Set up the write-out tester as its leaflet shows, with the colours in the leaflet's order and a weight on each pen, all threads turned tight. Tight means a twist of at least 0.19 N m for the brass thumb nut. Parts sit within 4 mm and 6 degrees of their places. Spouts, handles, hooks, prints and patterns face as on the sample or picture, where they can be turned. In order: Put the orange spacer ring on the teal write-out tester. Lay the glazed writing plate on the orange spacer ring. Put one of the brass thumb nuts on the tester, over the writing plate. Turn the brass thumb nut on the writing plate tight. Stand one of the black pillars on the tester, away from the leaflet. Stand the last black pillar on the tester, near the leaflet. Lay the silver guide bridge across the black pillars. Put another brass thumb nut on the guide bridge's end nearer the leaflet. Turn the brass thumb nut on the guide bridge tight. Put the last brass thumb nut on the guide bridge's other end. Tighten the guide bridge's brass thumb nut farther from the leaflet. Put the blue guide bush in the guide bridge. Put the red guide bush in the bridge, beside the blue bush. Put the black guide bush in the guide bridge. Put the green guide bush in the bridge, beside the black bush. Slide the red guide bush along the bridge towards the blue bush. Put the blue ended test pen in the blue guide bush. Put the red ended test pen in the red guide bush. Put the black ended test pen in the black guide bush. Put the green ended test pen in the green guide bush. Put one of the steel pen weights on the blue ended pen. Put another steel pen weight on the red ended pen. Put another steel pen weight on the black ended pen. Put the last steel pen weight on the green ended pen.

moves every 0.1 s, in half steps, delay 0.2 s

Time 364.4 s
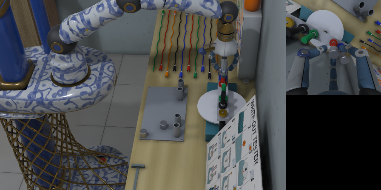C543 R561779573501600500517500599038t500473646i523513646m477513646e481700575

R484444493500496500500
R465460487500494500500
R444486479500494500500
R429518472500492502500
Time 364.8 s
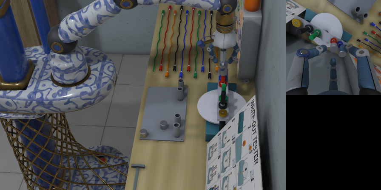C543 R557769572501600499514500599041t500471646i525514646m475514647e476694575

R417542466500492502500
R415558467500492500500
R418564468500490500500
R420568468500490502500
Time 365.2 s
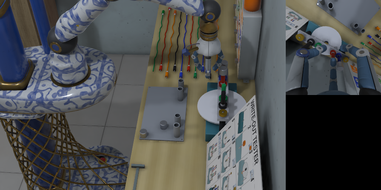C543 R540777565501600500508500600042t500471646i525514646m475514647e465684571

R422568467500490502500
R422570469500490500500
R422570469500490500500
R422570471500492502500
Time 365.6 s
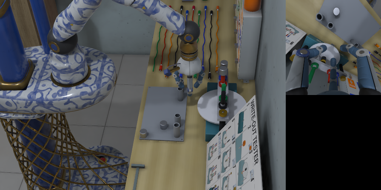C543 R524792558501600500501500600042t500471646i525514646m475514647e459681567

R426568471500492502500
R435564475500492500500
R444556479500492500500
R460548486498494500500
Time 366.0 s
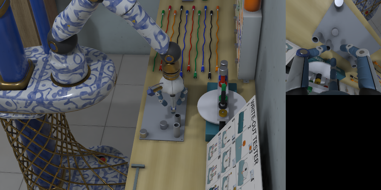C543 R508807552501600500494500600042t500471646i525514646m475514647e457682562

R476540491498496500500
R487530497
R495520497
R500512498
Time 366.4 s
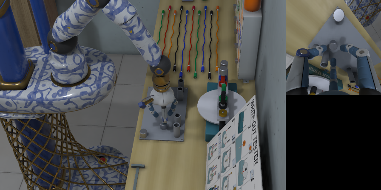C543 R502816550501600500491500600042t500471646i525514646m475514647e459685559

hold
R500502500
hold
hold
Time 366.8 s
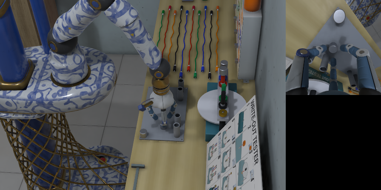C543 R502818549501600499491501600042t500471646i525514646m475514647e460686558

hold
R500502500
R500506500
R502508500
R502508500
R500510500
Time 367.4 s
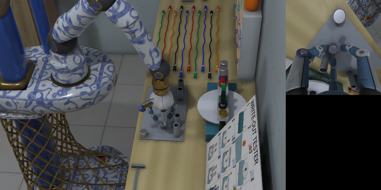C543 R502819549501600499491501600042t500471646i525514646m475514647e461687558

R500510500
R500510500
R500510500
R500510500
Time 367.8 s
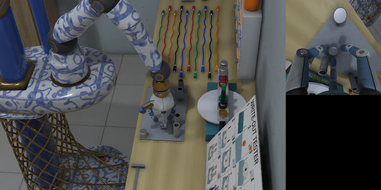C543 R502821549501600499491501600042t500471646i525514646m475514647e462688558

R500508498
R500508498
R500510500
hold
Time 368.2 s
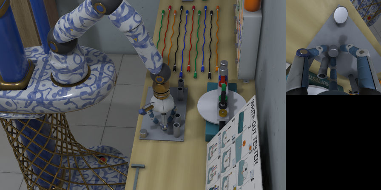C543 R502823549501600499491501600042t500471646i525514646m475514647e464689557

hold
R498500500
Rt500504500i496498500m504498500
hold
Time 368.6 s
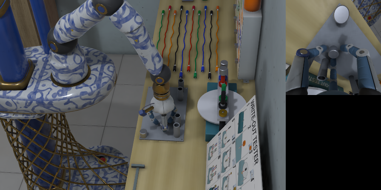C543 R502824549501600499491501600042t500471646i525514646m475514647e464690557

R500500500t500504500i496498500m504498500
Rt500504500i496498500m504498500
Rt500504500i496498500m504498500
Rt500504500i496498500m504497500
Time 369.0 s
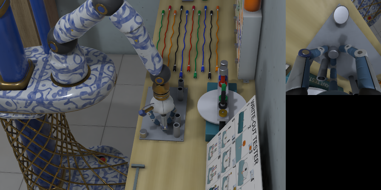C543 R502824549501600499491501600032t500476646i521512646m479512647e464690557

Rt500504500i496498500m504497500
Rt500499500i496498500m501500500
Rt500501499i498499499m503498498
Rt500506498i493496497m508495496
Rt500509497i491495495m511494495
hold
